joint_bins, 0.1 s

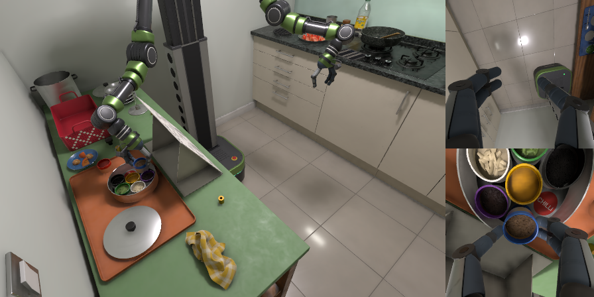R joints 53 26 53 40 -84 81, 457 -595 938, 0 1 -100, -76 -65 0, 50, tips 0 -34 145, 12 33 147, -12 34 146. L joints 20 39 46 33 -109 57, 630 358 1026, 0 0 -100, -31 -95 0, 60, tips 0 39 145, 12 -38 147, -12 -38 147. Torso joints 840. Base. Camera 1251 -693 1627, -62 41 -67, 60 80 -6

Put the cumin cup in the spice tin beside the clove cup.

128 129 123 128 131 126 71 128 128 128 128 128 128 128 128 128 128 128 128 128 128 128 121 128 128 128 128 128 128 128 128 128 128 128 128 128
